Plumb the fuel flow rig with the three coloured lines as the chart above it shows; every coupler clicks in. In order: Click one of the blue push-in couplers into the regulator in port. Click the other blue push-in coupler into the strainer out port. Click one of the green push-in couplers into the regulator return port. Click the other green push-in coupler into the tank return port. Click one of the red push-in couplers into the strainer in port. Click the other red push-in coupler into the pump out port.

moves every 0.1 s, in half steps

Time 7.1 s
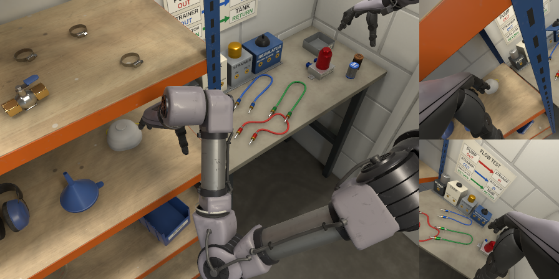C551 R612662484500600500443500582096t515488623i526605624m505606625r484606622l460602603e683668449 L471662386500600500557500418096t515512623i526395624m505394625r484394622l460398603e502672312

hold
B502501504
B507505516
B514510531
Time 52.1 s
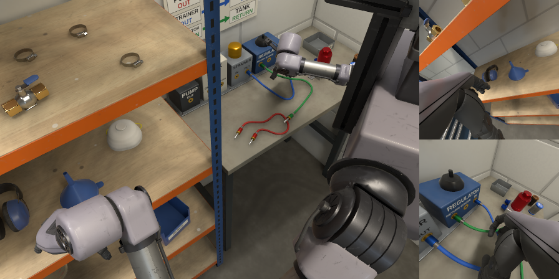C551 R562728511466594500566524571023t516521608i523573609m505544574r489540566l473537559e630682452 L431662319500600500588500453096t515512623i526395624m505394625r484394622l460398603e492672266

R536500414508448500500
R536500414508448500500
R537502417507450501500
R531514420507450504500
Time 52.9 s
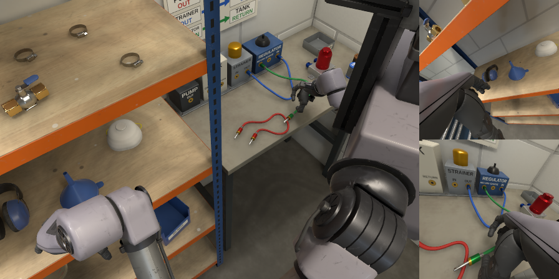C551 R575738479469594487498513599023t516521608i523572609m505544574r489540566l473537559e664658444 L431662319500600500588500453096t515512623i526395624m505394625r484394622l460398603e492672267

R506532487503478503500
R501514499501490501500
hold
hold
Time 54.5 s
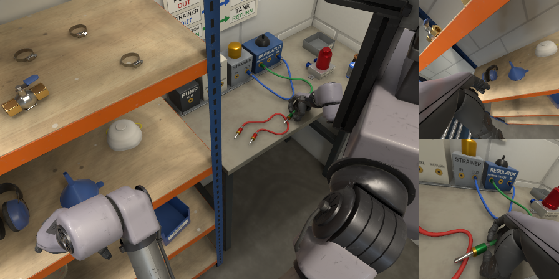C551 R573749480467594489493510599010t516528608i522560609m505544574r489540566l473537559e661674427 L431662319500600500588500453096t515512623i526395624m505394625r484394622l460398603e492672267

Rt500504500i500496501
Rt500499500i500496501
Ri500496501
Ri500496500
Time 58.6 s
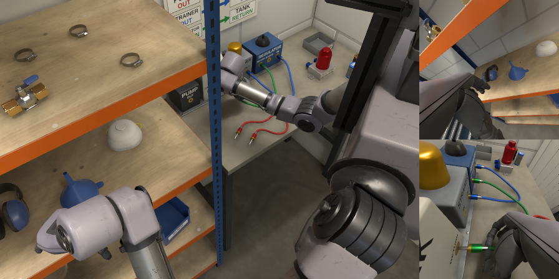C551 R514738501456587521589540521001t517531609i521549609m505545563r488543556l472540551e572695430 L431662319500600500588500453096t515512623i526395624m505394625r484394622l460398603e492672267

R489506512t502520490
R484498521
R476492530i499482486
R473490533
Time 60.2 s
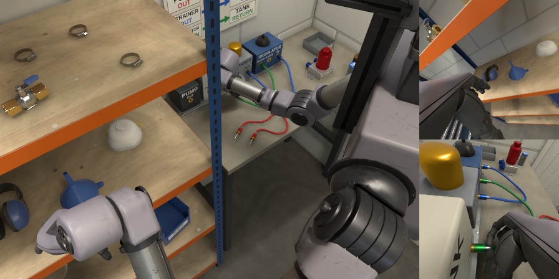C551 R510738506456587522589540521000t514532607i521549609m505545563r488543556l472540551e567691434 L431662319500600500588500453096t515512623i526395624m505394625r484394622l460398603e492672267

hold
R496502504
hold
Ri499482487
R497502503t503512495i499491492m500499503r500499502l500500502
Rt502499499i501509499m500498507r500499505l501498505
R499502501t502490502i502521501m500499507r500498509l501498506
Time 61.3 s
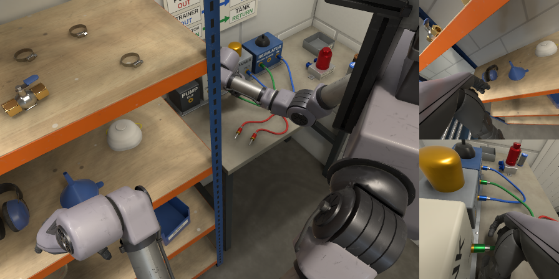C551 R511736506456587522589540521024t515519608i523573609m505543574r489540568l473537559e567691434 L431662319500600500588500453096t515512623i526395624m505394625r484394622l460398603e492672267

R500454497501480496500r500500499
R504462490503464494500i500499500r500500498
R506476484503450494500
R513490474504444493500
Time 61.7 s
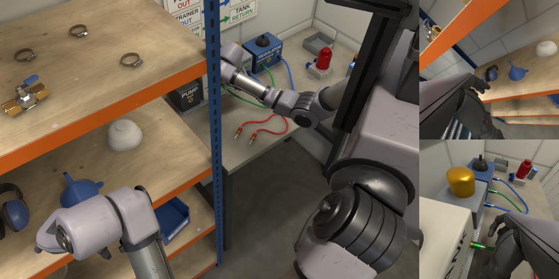C551 R511728504455588511582536544023t515520608i523572609m505543574r489540566l473537559e571693433 L431662319500600500588500453096t515512623i526395624m505394625r484394622l460398603e492672267

R512496468505444494500
R513500461507444495500
R516502455507442495500
R517502451507444495500
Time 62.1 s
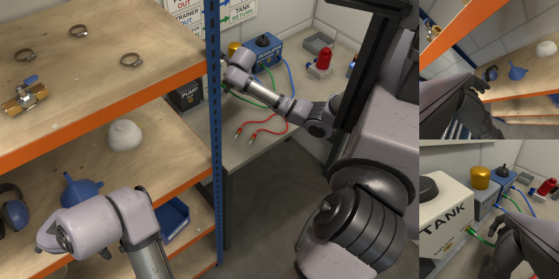C551 R515728495457590496557530576023t515520608i523572609m505543574r489540566l473537559e582699426 L431662319500600500588500453096t515512623i526395624m505394625r484394622l460398603e492672267

R516500450508444497500
R516500452508444497500
R516500452508444497500
R515500454508444500500
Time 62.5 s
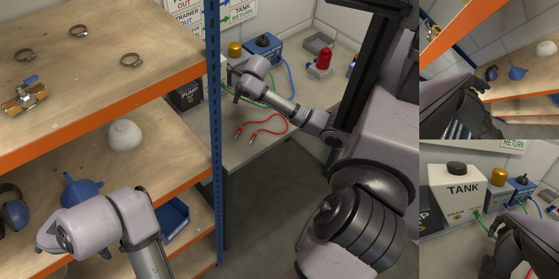C551 R518728485463592487526524594023t515520608i523572609m505543574r489540566l473537559e593703419 L431662319500600500588500453096t515512623i526395624m505394625r484394622l460398603e492672267

R516500452507444501500
R516500452507444501500
R513502453509442502500
R512514457507444504500
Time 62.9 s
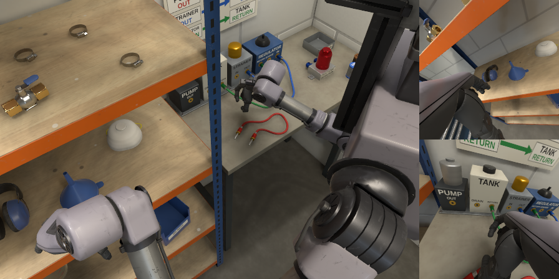C551 R522728473472593478478517596023t515520608i523572609m505543574r489540566l473537559e605704414 L431662319500600500588500453096t515512623i526395624m505394625r484394622l460398603e492672267

R512528463507442504500
R508546473507444504500
R505554480506448505500
R504548487503462505500
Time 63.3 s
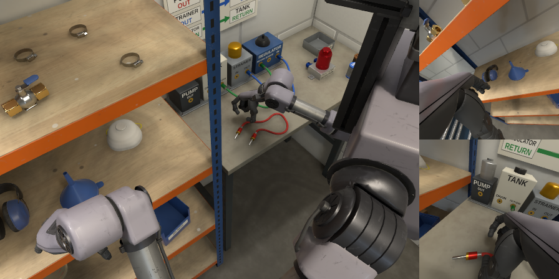C551 R524737466480594473440510579023t515520608i523572609m505543574r489540566l473537559e616702415 L431662319500600500588500453096t515512623i526395624m505394625r484394622l460398603e492672267

R503532494502476504500
R501516499
R500504500500498500500
R500502500500500500500
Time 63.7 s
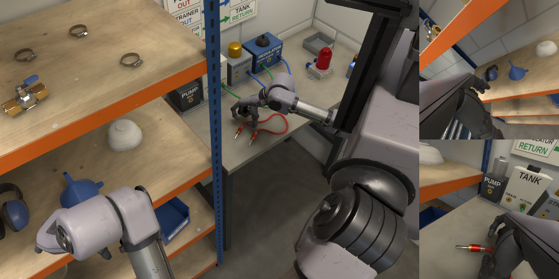C551 R524741465481594471432508572023t515520608i523572609m505543574r489540566l473537559e619701417 L431662319500600500588500453096t515512623i526395624m505394625r484394622l460398603e492672267

hold
hold
hold
R494510497500498500500t500504500i500497500
R490522496t500505500i499496500
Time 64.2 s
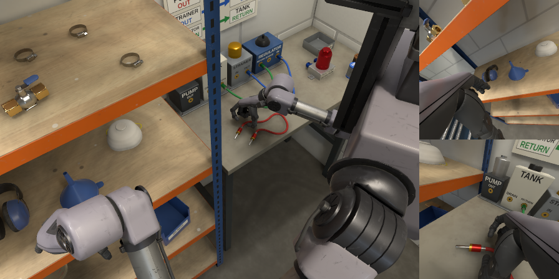C551 R524743465482594471431509572020t515522608i523570609m505543574r489540566l473537559e618702416 L431662319500600500588500453096t515512623i526395624m505394625r484394622l460398603e492672267

R490528496500498500500i499496500
R493528496i499496500
R496522499t500501500i500496500
R497518500t500501500i500496500
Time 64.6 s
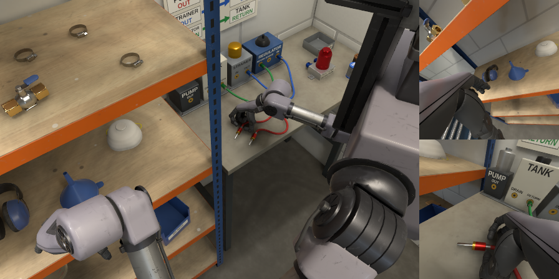C551 R522748464482594471430509571014t515525608i523565609m505543574r489540566l473537559e616702414 L431662319500600500588500453096t515512623i526395624m505394625r484394622l460398603e492672267

R500512500t500502500i500496500
Rt500503500i500496500
Rt500504500i500496500
Rt500504500i500496501
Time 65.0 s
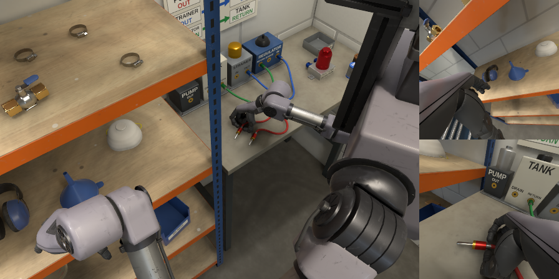C551 R522749464482594471431508571008t516529608i522560609m505543574r489540566l473537559e615702414 L431662319500600500588500453096t515512623i526395624m505394625r484394622l460398603e492672267

R500502500t500504500i500496501
Rt500503500i500496500
Rt500503500i500495500
R501502499t500504500i500495500
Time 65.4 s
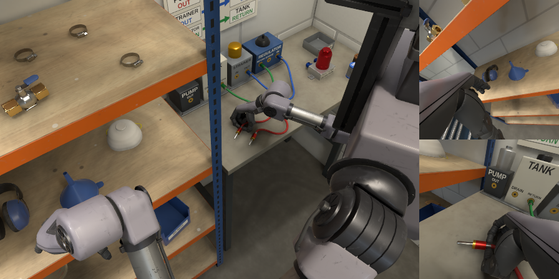C551 R522749464482594471431508571002t516532608i522555609m505543574r489540566l473537559e615702414 L431662319500600500588500453096t515512623i526395624m505394625r484394622l460398603e492672267

R501490499i500495500
R501478499t500503499i500497498m500500499
R500456503499510499500t501511495i499490494m500500497r500500497l500501498
R502440507498522496500t501512494i499489493l500500497
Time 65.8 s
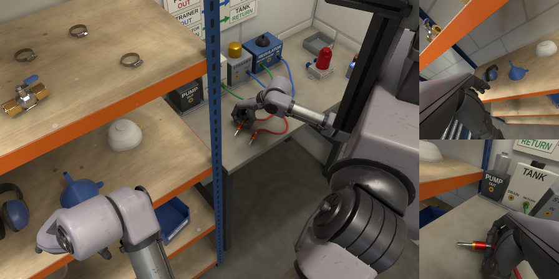C551 R522744464481594471433509573000t516534608i521554610m505543573r489540566l473538559e616702414 L431662319500600500588500453096t515512623i526395624m505394625r484394622l460398603e492672267

R505434512497538495500t501509496i499491495m500500497r500500497
R508440518495550493500t501511495i499490494m500500497r500500497l500500498
R511452526495556493500t502513495i499489493m500500497r500500497l500500498
R513468536495558493500t502514493i499487491m500500497r500500497l500500498
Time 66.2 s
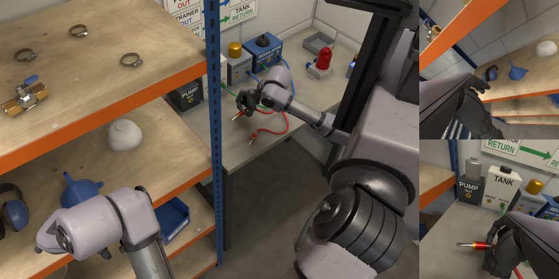C551 R524730469475594477467514593000t515535608i521553609m505543569r489540561l473538555e611703412 L431662319500600500588500453096t515512623i526395624m505394625r484394622l460398603e492672267

R517484544493558493500t503516492i499485490m500500497r500500497l500500498
R518496549491558495500t503517491i499484489m500500497l500501498
R520502550494556495500t503518490i499483488m500500497r500501497l500501498
R520502550494556495500m500500497l500501498
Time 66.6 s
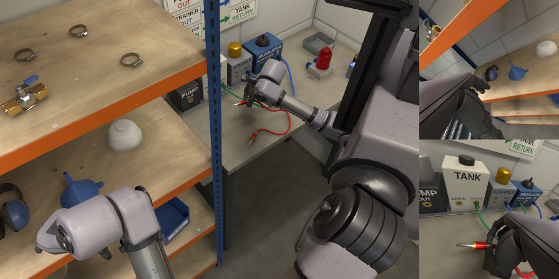C551 R528729480470594483509520597000t515535608i521553609m505543565r488541557l473539553e605703417 L431662319500600500588500453096t515512623i526395624m505394625r484394622l460398603e492672267

R518500549493556496500m500501498
R518500551491556498500t504518491m500501498r500501499l500501499
R518500549490556499500
R517500547490556499500t504516492i499485490m500501499r500501499l500501499
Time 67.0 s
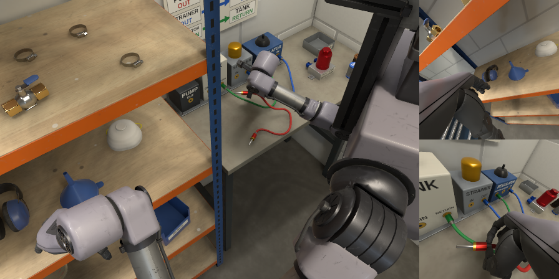C551 R532729491465593491550527583000t514535608i521553609m505544563r488542556l472540551e601701426 L431662319500600500588500453096t515512623i526395624m505394625r484394622l460398603e492672267

R515500546492556500500t503514493i499486491r500501499l500501499
R515500543493556502500t503516492
R513500536493556502500t503515493
R511504529492556503500t503513494i499488492
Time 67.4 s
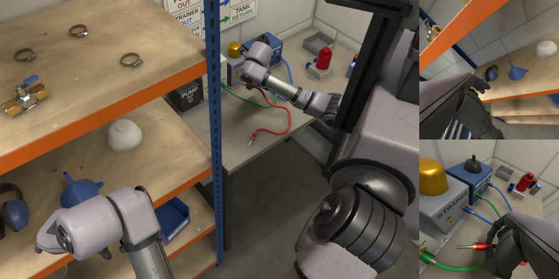C551 R535730500461592501579532553000t514535608i521553609m505545562r488543555l472540550e596698435 L431662319500600500588500453096t515512623i526395624m505394625r484394622l460398603e492672267

R507516519493554505500t503511495i499489494
R503528511495548503500t502510496i499491495
R502530504496532502500t502509496
R501522501499518501500
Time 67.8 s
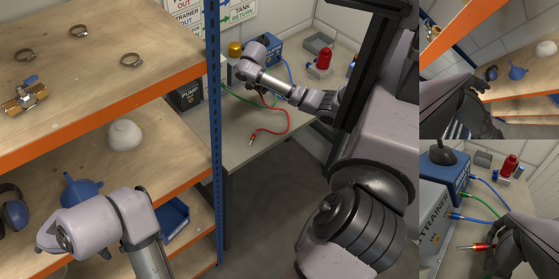C551 R536735503461592509590536526000t514535608i521553610m505545562r488543555l472540550e591696437 L431662319500600500588500453096t515512623i526395624m505394625r484394622l460398603e492672267

R500512500t503509496
hold
hold
hold
R497502503500506500500
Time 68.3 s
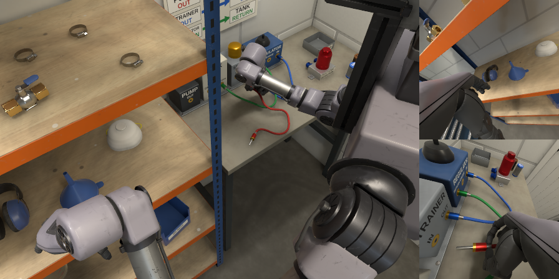C551 R536736503461591510590536524000t514535608i521553610m505545562r488543555l472540550e591696437 L431662319500600500588500453096t515512623i526395624m505394625r484394622l460398603e492672267

R492504509500512500500
R485506516500518500500
R483508522501520501500
R483506522501514501500
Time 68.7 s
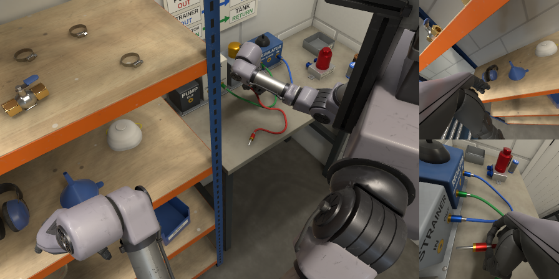C551 R533737506462591515592536513000t514535608i521553610m505545562r488543555l472540550e585695439 L431662319500600500588500453096t515512623i526395624m505394625r484394622l460398603e492672267

R486502522500508500500
R487500521
R488500516
R491500513
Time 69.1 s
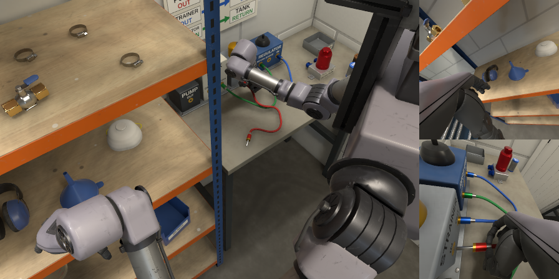C551 R530738511462591516593536510000t514535608i521553610m505545562r488543555l472540550e581692441 L431662319500600500588500453096t515512623i526395624m505394625r484394622l460398603e492672267

R492500512
R491500513
R488500516
R485498519
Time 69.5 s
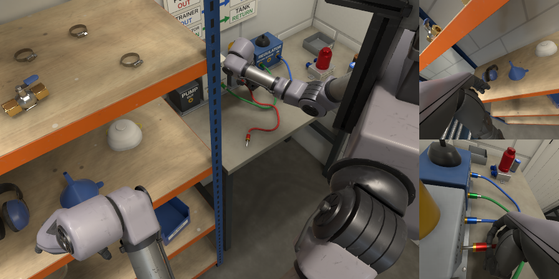C551 R528738513463591516593536510000t514535608i521553610m505545562r488543555l472540550e577690443 L431662319500600500588500453096t515512623i526395624m505394625r484394622l460398603e492672267

R483494522t503510495i499490494
R479488527t504512495i499488493
R477488525t505513494i499487492
R477488525t506514493i499485490
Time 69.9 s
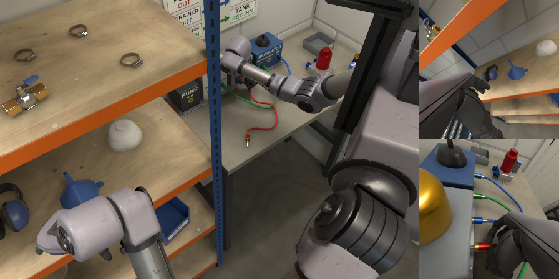C551 R526738516463592515593536509000t511537607i521554610m505545562r488543555l472540550e573687445 L431662318500600500588500453096t515512623i526395624m505394625r484394622l460398603e492672267

R476486527t506515493i499483489
R480486522t506516492i498481487
R484486518
R483486519
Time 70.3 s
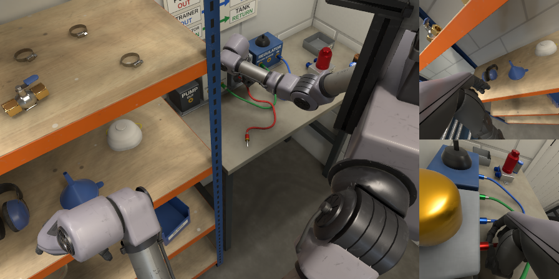C551 R525737518463592515593536509000t511538607i522555610m505545562r488543555l472540550e571686446 L431662318500600500588500453096t515512623i526395624m505394625r484394622l460398603e492672267

Rt507516491
R489492512
R497498506
R501500501
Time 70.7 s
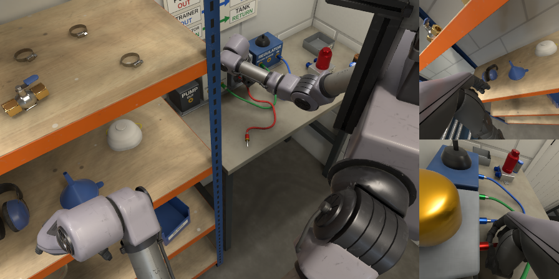C551 R525738518463591516593536509000t511538607i521554610m505545562r488543555l472540550e572687446 L431662319500600500588500453096t515512623i526395624m505394625r484394622l460398603e492672267

R503502497
hold
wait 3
R503502497t506516491
Rt505509496i499489492m500499503r500499503l500499502
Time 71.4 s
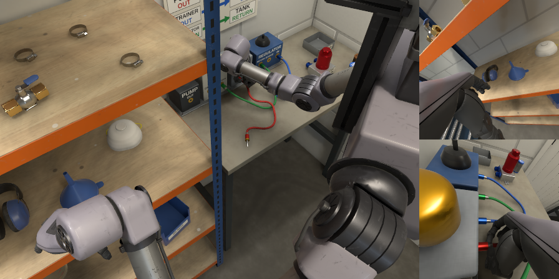C551 R525738518462591516593536510000t512538607i521554610m505545562r488543555l472540550e573687445 L431662319500600500588500453096t515512623i526395624m505394625r484394622l460398603e492672267

R503502494t504495501i501506498m500498507r500497506l501497505
R503500494t504484501i502517499m500500508r500498506l500499506
R504492496t503483501i502519499m500500509r500499506l500499507
R503478500t501485500i501515500r500500506
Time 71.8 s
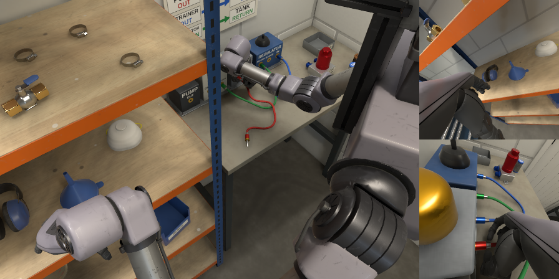C551 R525738517462591516593537510011t515528608i522564609m505544570r489540561l473538556e574688445 L431662319500600500588500453096t515512623i526395624m505394625r484394622l460398603e492672267

R503464500501492499500t500495500i501509500r500500504
R500456497501480499500i500503501
R501464490503466497500t500502500i500499501
R502478483504452496500t500501500i500497500
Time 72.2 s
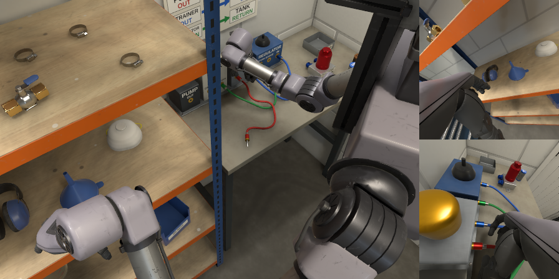C551 R526729516461592512591535524025t516520608i523575610m505544574r489540566l473538560e577689445 L431662319500600500588500453096t515512623i526395624m505394625r484394622l460398603e492672267

R503492473504446496500
R502498464504446496500
R502500456505446497500
R502500450507446498500
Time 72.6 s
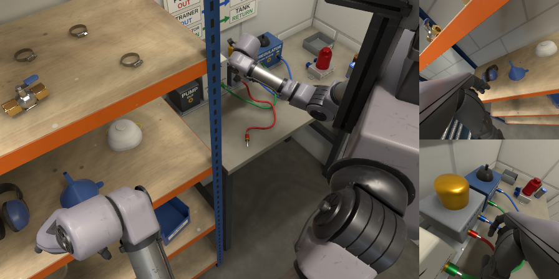C551 R526728508462593499574530560023t516520609i523573609m505544574r489540566l473538560e585694439 L431662319500600500588500453096t515512623i526395624m505394625r484394622l460398603e492672267

R502500450507446498500
R503500452506446500500
R503500452506446500500
R502500450506446500500
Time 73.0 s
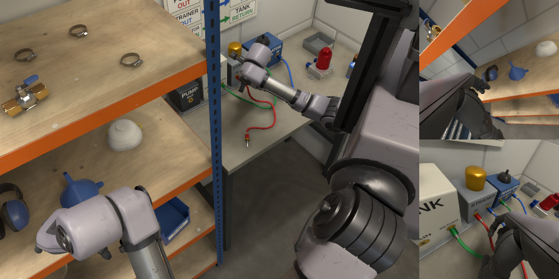C551 R527728496466593489543526586023t516520609i523573609m505544574r489540566l473538560e595699431 L431662319500600500588500453096t515512623i526395624m505394625r484394622l460398603e492672267

R500500449504446501500
R500500449504446501500
R502500450506446503500
R500500449506446503500
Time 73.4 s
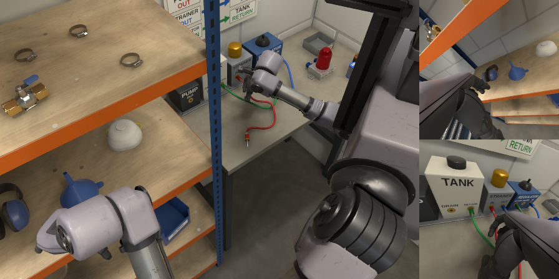C551 R527728485472594480505522597023t516520609i523573609m505544574r489540566l473538560e605701425 L431662319500600500588500453096t515512623i526395624m505394625r484394622l460398603e492672267

R501500448504446504500
R500500449504446504500
R502500450504446504500
R502500450503446505500
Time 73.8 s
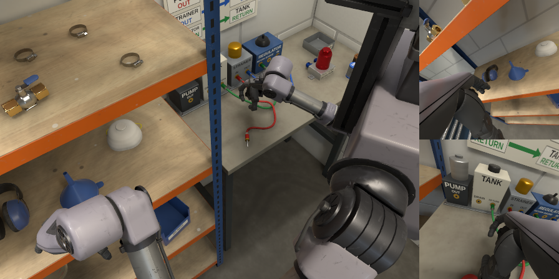C551 R528728473479594474465517592023t516520609i523573609m505544574r489540566l473538560e614701421 L431662319500600500588500453096t515512623i526395624m505394625r484394622l460398603e492672267

R500500449503446505500
R500504449502446507500
R498514455502446507500
R499526462502446507500
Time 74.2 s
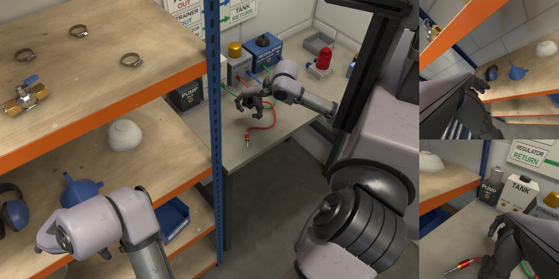C551 R528729462487594470429513570023t516520609i523573609m505544574r489540566l473538560e622700421 L431662319500600500588500453096t515512623i526395624m505394625r484394622l460398603e492672267

R500542470500448506500
R500554479500450506500
R499546486499462504500
R500530494499478504500
